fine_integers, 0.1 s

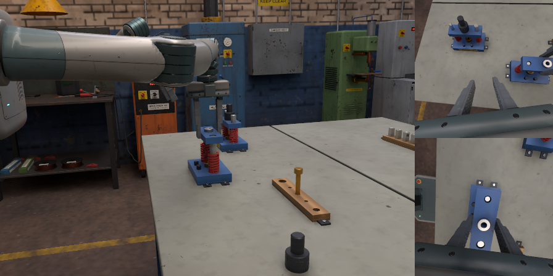R 645 128 138, 0 0 -100, 100 -1 0, 54. L 554 340 233, 41 8 -91, 21 -98 1, 46. Base. Camera 406 -967 398, 20 95 -24, 98 -22 -3
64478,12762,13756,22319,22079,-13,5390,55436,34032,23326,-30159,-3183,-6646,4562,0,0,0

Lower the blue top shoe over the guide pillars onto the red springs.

64437,12731,13437,22317,22075,7,4349,55380,34018,23363,-30160,-3184,-6658,4562,3,-13,0
